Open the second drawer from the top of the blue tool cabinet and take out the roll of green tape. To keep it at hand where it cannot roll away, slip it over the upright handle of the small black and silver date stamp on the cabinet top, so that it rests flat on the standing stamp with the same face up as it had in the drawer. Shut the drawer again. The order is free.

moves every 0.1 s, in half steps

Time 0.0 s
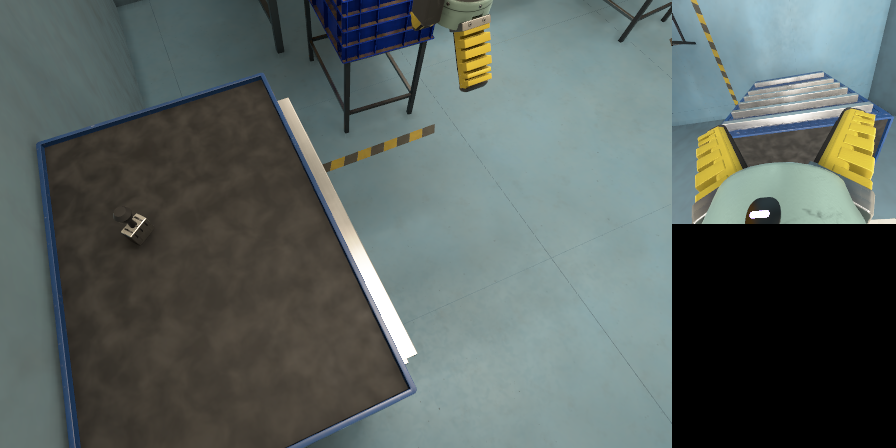C563 R535594363499600500539501408087e543547402

R500500500500500500463
R496502503501496504500
R491506508500488510500
R486512511501480516500
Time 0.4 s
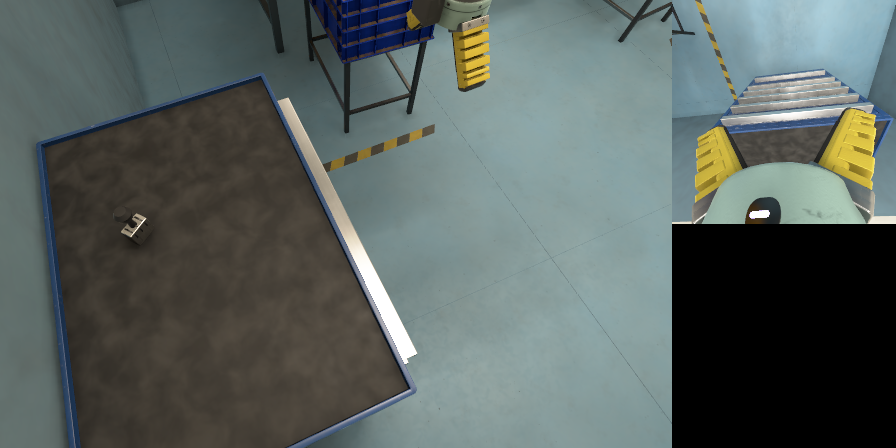C563 R535595364496600500543502410087e543548403

R482514513501476520500
R480514515502474522500
R478514516502472524500
R476514516502470524500
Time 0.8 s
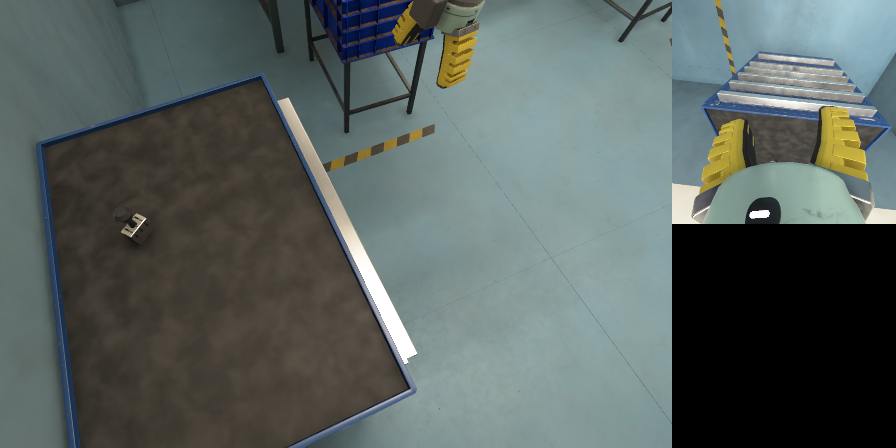C563 R530598367478597499560513421061e545551406

R478514514502470524500
R478514514502470524500
R478512514502470526500
R478512514502472526500
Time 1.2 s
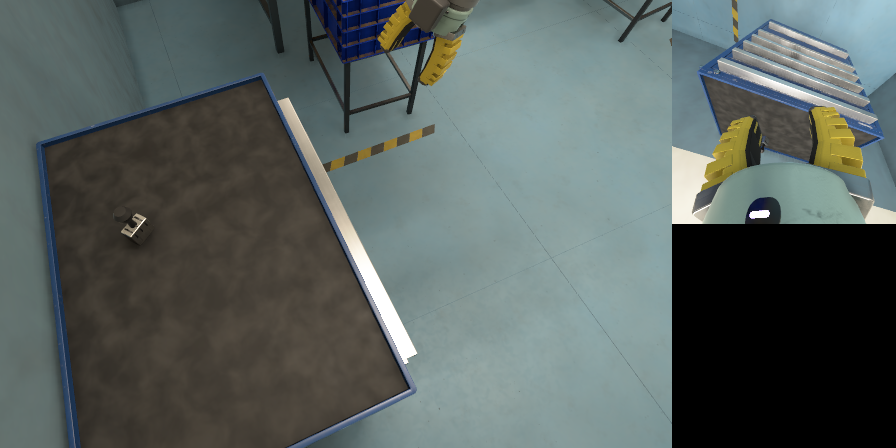C563 R525601370461592494573527437051e547556412

R480512512502472524500
R478512512502470524500
R478512514502470524500
R478510514502472524500
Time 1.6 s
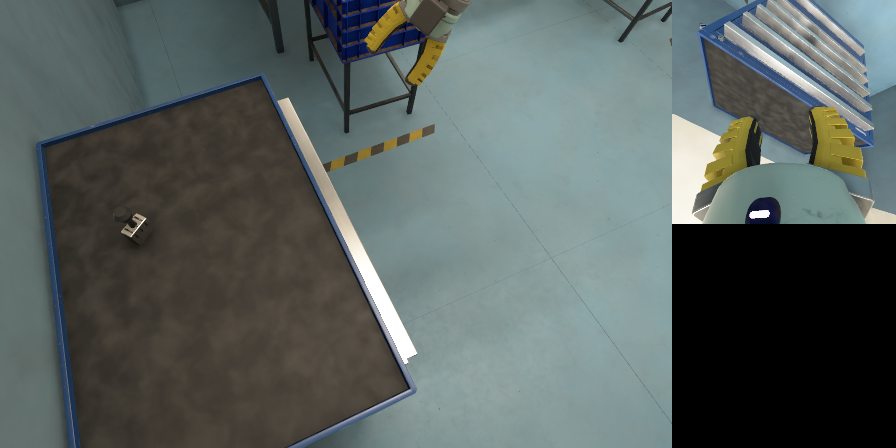C563 R520603373447584486579542455051e547561420

R480510512502470524500
R480510513502470526500
R478510514502470526500
R478508512502470524500
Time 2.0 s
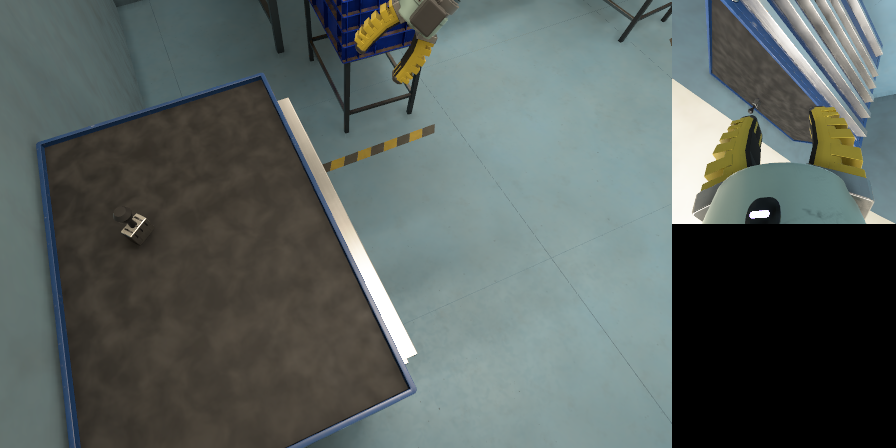C563 R516605375438574475578556471051e545567428

R478510512504472524500
R480510512504472524500
R480510512502470524500
R478508514502470526500
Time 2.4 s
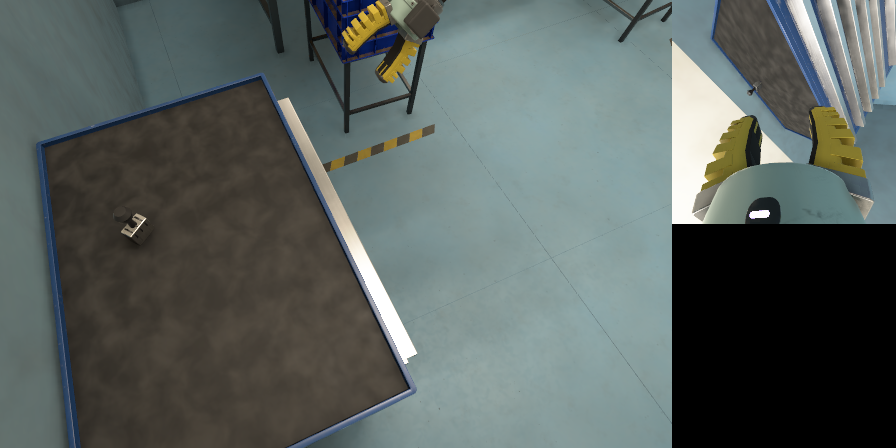C563 R511607378432564463571570490051e540572437

R480506512502470526500
R480508512504472524500
R480508512504472524500
R480506512502470524500
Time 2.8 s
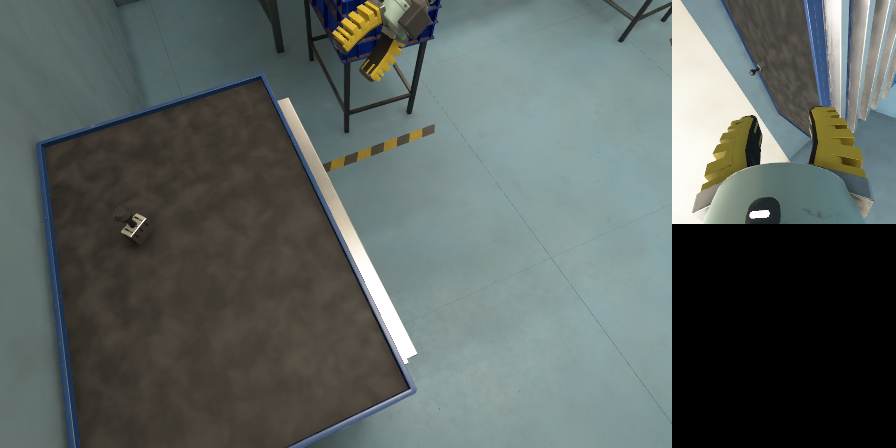C563 R507609380431552450557582506051e534576446

R476506514502470524500
R480506512504470524500
R480506513504472524500
R482504511504474522500e462506537
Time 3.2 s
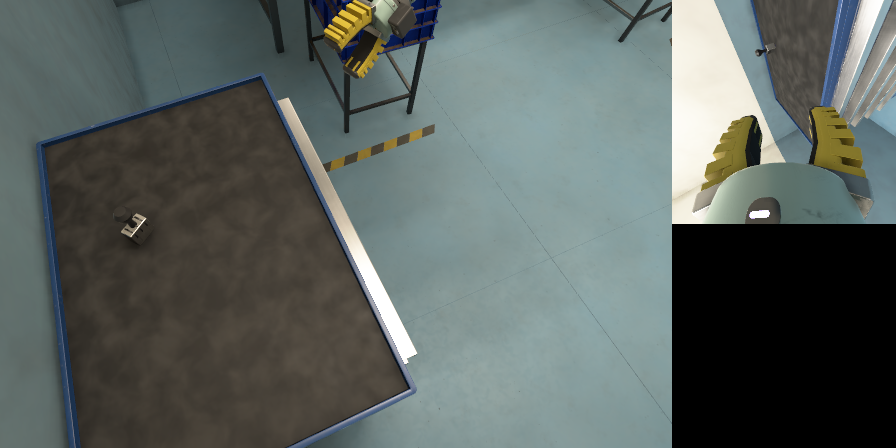C563 R502610383435541436539590519051e525579455

R482504511504474522500e465506532
R485504509501480518500
R489504508502484512500
R495502505501490508500
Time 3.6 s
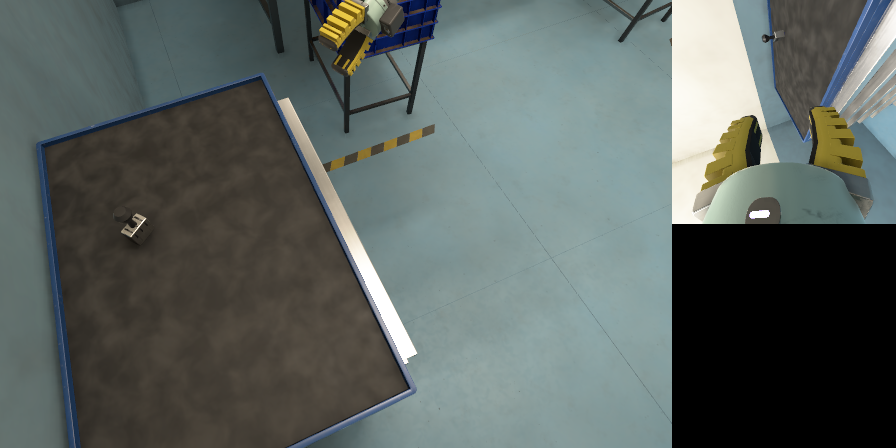C563 R499611385442535426522594527051e518580460

hold
hold
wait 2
R498502500
R498508500e500508500
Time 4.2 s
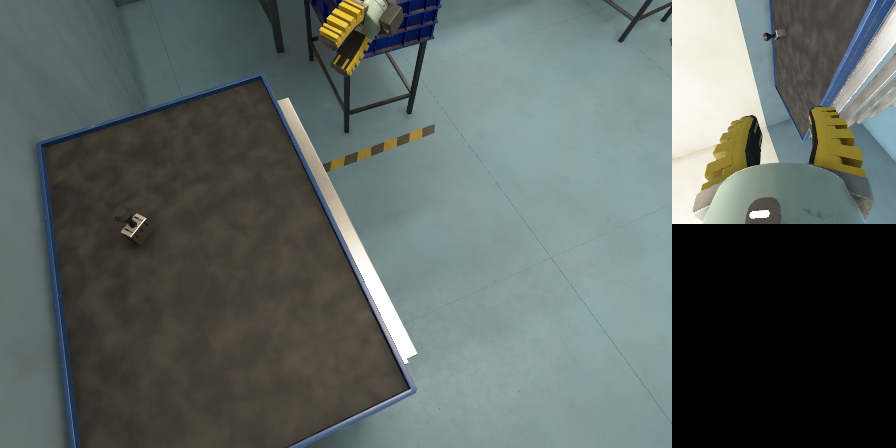C563 R499611385442534426521594527051e517581461

R500518500e502516500
R502526500e502526500
R500532500e500534500
R500540500e498540500
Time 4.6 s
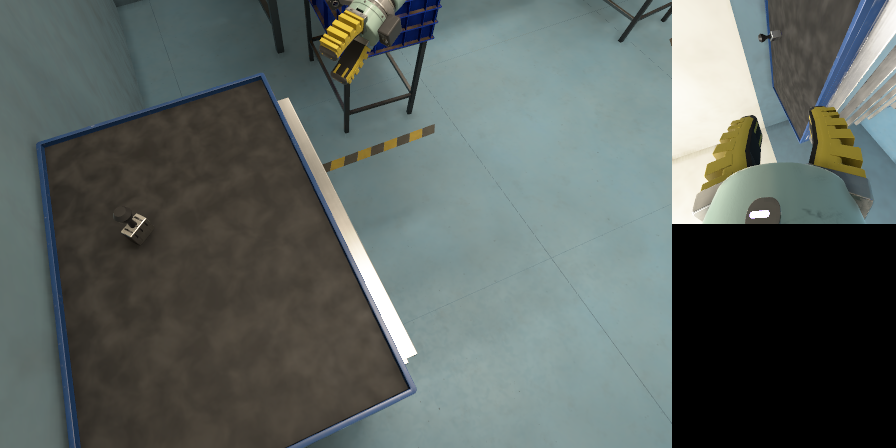C563 R499616385442534426521594527051e517586461

R500548500e498544498
R500548500e500544498
R500544500e500542500
R500540500e500540500
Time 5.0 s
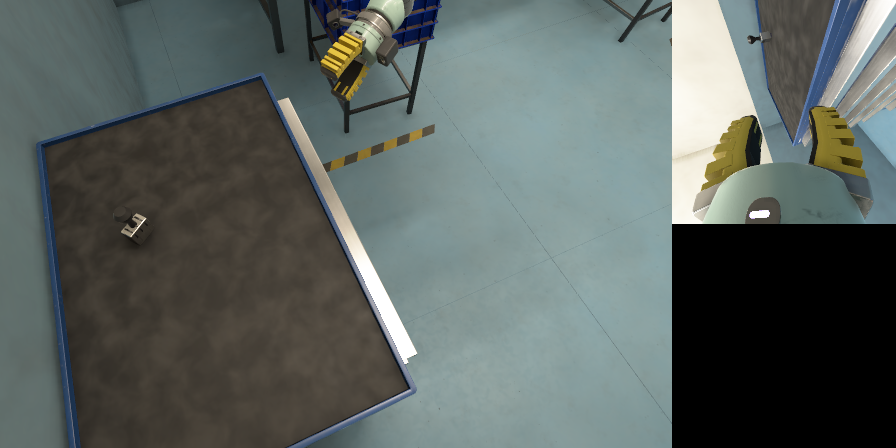C563 R499627385442534426521594527051e517596461

R500540500e500540500
R500542500e500540500
R500540500e500538500
R500536500e500536500
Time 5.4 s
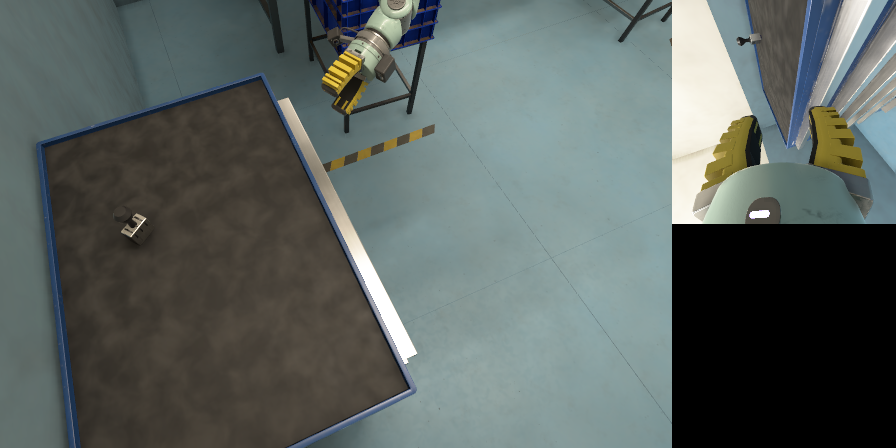C563 R499635385442534426521594527051e517604460

R500532500e500534502
R500538500e500538502
R500540500e500540500
R500538500e500538500
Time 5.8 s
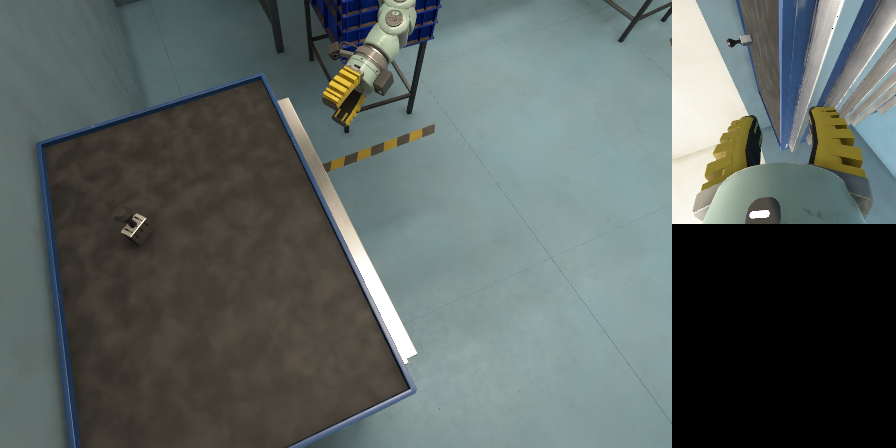C563 R499644385442534426521594527051e517613461

R500538500e500538500
R500538500e500538500
R500538500e500538500
R500538500e500538502
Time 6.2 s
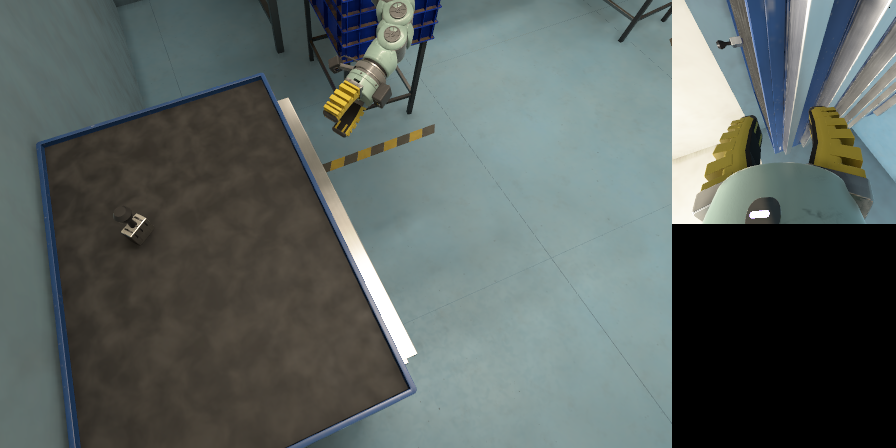C563 R499652385442534426521594527051e517621461

R500540500e500540502
R500542500e500542500
R500542500e500540500
R500538500e500538500
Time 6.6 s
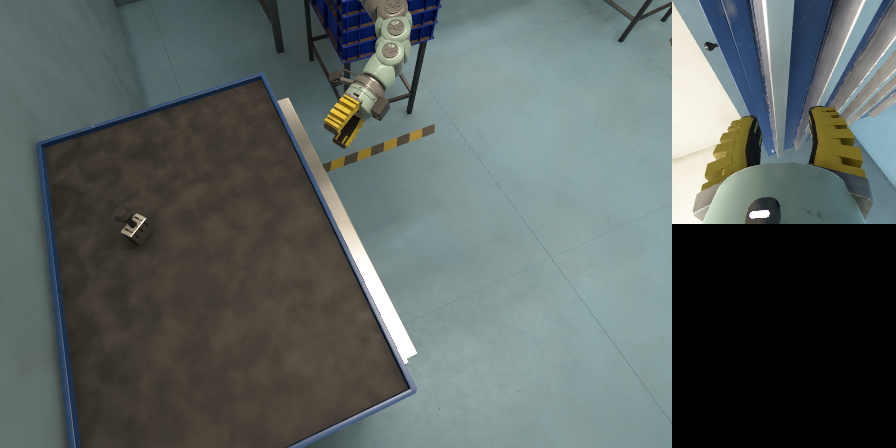C563 R499661385442534426521594527051e517630461

R500536500e500538500
R500540500e500540500
R500542500e500540500
R500540500e500538500
